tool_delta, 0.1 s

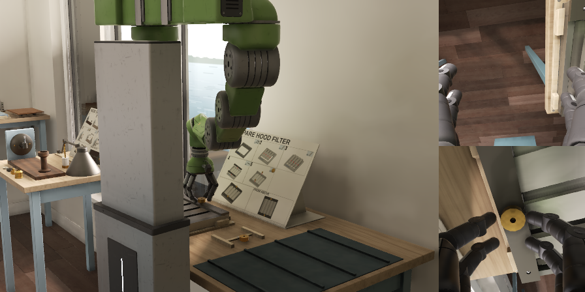R -69 568 1889, 0 100 0, -92 0 -40, 35, tips 18 -26 147, 18 25 146, -18 25 146, -18 -25 146. L -277 478 2027, 0 100 0, 47 0 -88, 126, tips 18 74 147, 18 -74 147, -18 -74 147, -18 74 147. Base. Camera 626, 0 20 98, 100 0 0

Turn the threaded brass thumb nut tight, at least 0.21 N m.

R501508500501500446499t500500500i500500500m500501501r500499500 L500500500 B500500500
